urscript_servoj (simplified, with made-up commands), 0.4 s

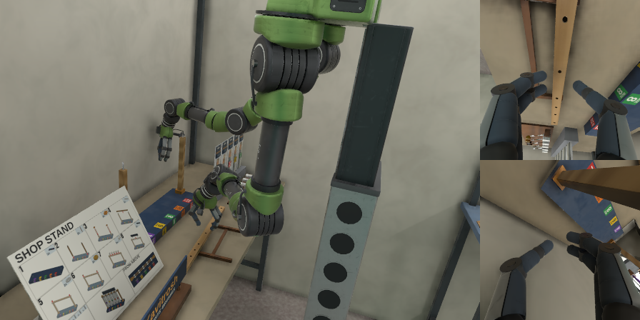R joints 13 38 55 0 -67 -148, 705 -318 190, -8 37 -92, -74 60 30, 20, tips 0 -19 145, 12 18 146, -12 18 146. L joints -52 -3 92 -31 -62 -109, 372 -97 68, -1 -19 -98, 99 12 -3, 40, tips 0 29 146, 12 -28 147, -12 -28 146. Torso joints 692. Base. Camera -105 1002 794, 30 -89 -36, -93 -35 10
right: servoj([0.2305, 0.6578, 0.9642, 0.0021, -1.1751, -2.5757])
right: rq_move(214)
right: set_thumb([0.000, -0.019, 0.145])
right: set_index([0.012, 0.018, 0.146])
right: set_middle([-0.012, 0.018, 0.146])
left: servoj([-0.9064, -0.0551, 1.5997, -0.5406, -1.0850, -1.8976])
left: rq_move(174)
left: set_thumb([0.000, 0.029, 0.146])
left: set_index([0.012, -0.028, 0.147])
left: set_middle([-0.012, -0.028, 0.146])
set_torso([0.692])
set_base([0.000, 0.000, 0.0000])

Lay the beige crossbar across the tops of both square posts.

right: servoj([0.3595, 0.5692, 1.1690, -0.1006, -1.1195, -2.4709])
right: set_thumb([0.000, -0.019, 0.146])
right: set_middle([-0.012, 0.017, 0.146])
left: rq_move(175)
left: set_index([0.012, -0.029, 0.147])
left: set_middle([-0.012, -0.027, 0.146])
set_base([0.000, 0.000, 0.0002])
